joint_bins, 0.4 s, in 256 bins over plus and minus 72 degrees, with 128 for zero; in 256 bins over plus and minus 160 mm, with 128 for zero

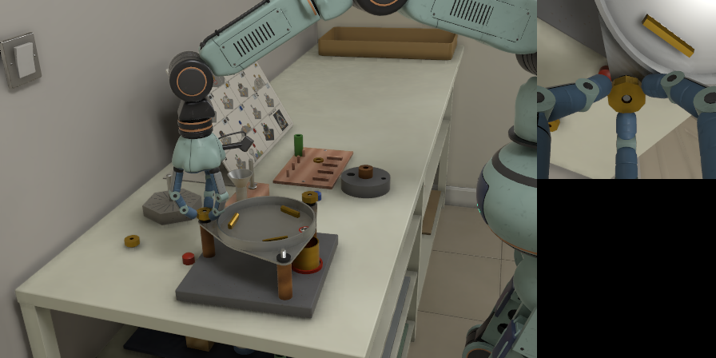R joints -29 59 56 -2 62 -67, 577 328 123, -1 0 -100, -13 99 0, 28, tips 0 -22 146, 20 11 146, -19 11 146. Torso joints 318. Base. Camera 87 1248 647, 33 -85 -41, -94 -34 -5

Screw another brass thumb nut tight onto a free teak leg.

128 128 128 128 127 164 18 128 143 120 109 117 114 147 117 114 128 128 128 128
